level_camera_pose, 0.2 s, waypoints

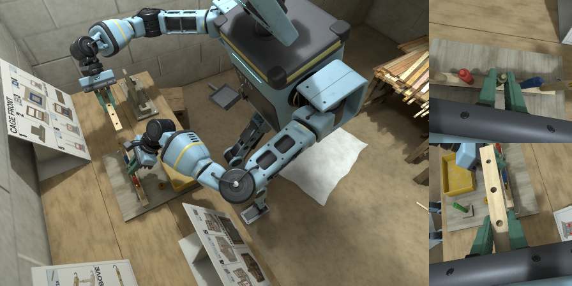R -366 683 657, 32 76 -56, -88 1 -48, 21. L -287 801 473, -60 76 -25, -39 -1 92, 13. Base. Camera 886, 1 81 59, 100 -1 0
R408671414532576444412501452021 L428700368440576475461499592013 B500500500

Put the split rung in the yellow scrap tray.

R408671414532576444412501452000 L428699368440576475461499592012
